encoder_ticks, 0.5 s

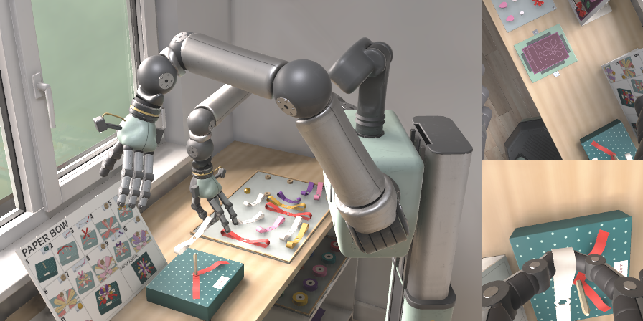R joints 111 55 -120 117 -75 10 1, 441 -288 165, -8 3 -100, -86 51 8, 1, tips 0 -9 144, 23 77 145, 0 9 146, -23 79 145. L joints 155 14 -132 86 -79 37 -94, 589 197 551, 37 23 -90, 52 -85 0, 126, tips 0 76 145, 23 -74 147, 0 -74 147, -23 -74 147. Torso joints 730. Base. Camera 339 1317 1167, 0 -89 -45, -100 0 -1
3313,2674,688,3383,1199,2160,2056,1,0,-9,144,23,77,145,0,9,146,-23,79,145,3814,2203,549,3030,1150,2468,981,126,0,76,145,23,-74,147,0,-74,147,-23,-74,147,730,0,0,2048

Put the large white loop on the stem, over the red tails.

3289,2589,707,3391,1229,2160,2104,0,0,-2,141,23,77,145,0,-6,139,-23,78,145,3815,2203,549,3030,1149,2470,980,126,0,76,145,23,-74,147,0,-74,147,-23,-74,147,729,0,0,2048
